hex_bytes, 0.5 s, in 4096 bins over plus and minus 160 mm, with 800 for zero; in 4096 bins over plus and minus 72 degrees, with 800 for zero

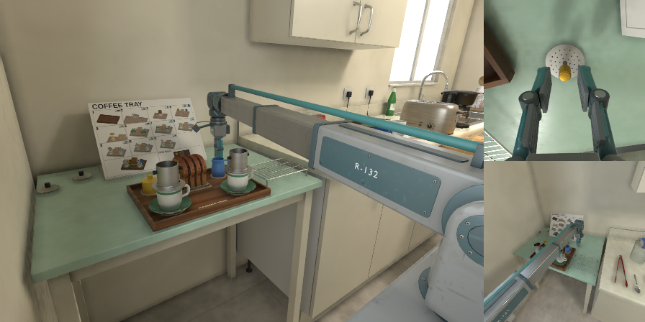R -94 351 1097, 0 100 0, -35 0 94, 29. Base. Camera 398, 0 33 95, 100 -1 0

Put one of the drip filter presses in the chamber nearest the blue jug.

8007FF82F800800800EEC800800800
